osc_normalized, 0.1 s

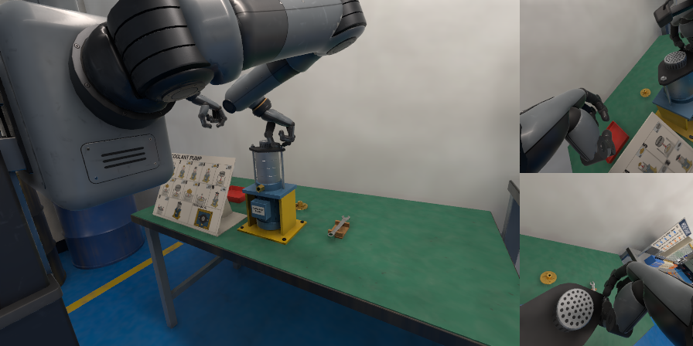R 576 -48 311, 0 -1 -100, 77 -64 1, 0, tips 17 34 107, 25 57 109, 6 44 71, -13 40 63. L 553 255 381, 0 0 -100, -97 26 0, 6, tips 17 -30 108, 25 -62 109, 6 -44 75, -13 -40 67. Base. Camera -94 -498 456, 74 61 -27, 62 -78 -8

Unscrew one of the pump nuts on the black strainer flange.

[0.005, 0.001, -0.002, 0.001, 0.006, 0.337, 1.00, 0.000, 0.000, 0.000, 0.000, 0.000, 0.000, 0.000, 0.000, -0.011, 0.000, 0.000, -0.008, 0.000, 0.000, 0.000, 0.000, 0.000, 0.000, 0.88, 0.000, 0.000, 0.000, 0.000, 0.000, 0.000, 0.000, 0.000, 0.000, 0.000, 0.000, 0.000, 0.000, 0.000, 0.000]
